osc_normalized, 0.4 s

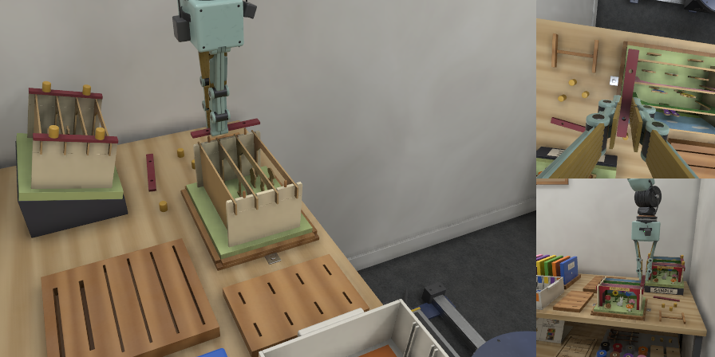R 679 -528 168, 0 0 -100, 0 100 0, 15. Base. Camera 921 273 639, -32 -74 -59, -92 40 1

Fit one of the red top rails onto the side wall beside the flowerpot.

[-0.003, 0.030, -0.034, -0.004, -0.001, 0.000, 1.00, 0.000, 0.000, 0.000]
